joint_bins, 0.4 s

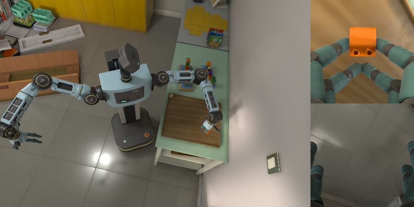R joints 32 131 -57 84 -54 79 50, 216 -671 228, 0 0 -100, 0 100 0, 112, tips 19 -66 131, 19 66 131, -19 66 131, -19 -66 131. L joints 66 86 -71 94 -92 85 -61, 421 490 91, 0 0 -100, 34 -94 0, 26, tips 19 22 131, 19 -21 131, -19 -7 127, -19 5 127. Torso joints 640. Base. Camera 747 -87 1358, -44 19 -88, 31 95 5

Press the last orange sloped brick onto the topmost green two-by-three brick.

128 128 128 128 128 128 128 255 128 128 128 128 128 128 128 128 128 128 128 128 128 129 132 136 128 132 80 25 128 128 128 128 128 128 128 128 128 128 128 128 128 128 128 128
